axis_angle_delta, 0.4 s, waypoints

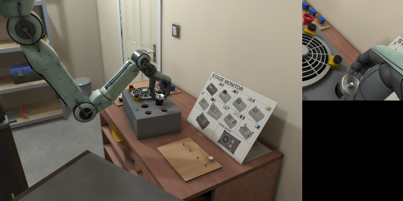R 638 -52 168, 0 -1 -100, 100 6 0, 46, tips 20 24 149, 31 89 150, 8 88 150, -13 52 68. Base. Camera -69 -1046 747, 49 75 -45, 83 -56 -2

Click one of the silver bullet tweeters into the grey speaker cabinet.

position: 0.0 -0.1 -0.6; rotation: 0.68 -0.74 -0.01 0.7; gripper: 3.1; thumb: 0.1 1.9 -0.4; index: -0.1 -0.9 -0.1; middle: 0.0 -0.8 -0.2; ring: 0.0 0.0 0.0
base: 0.0 0.0 0.0
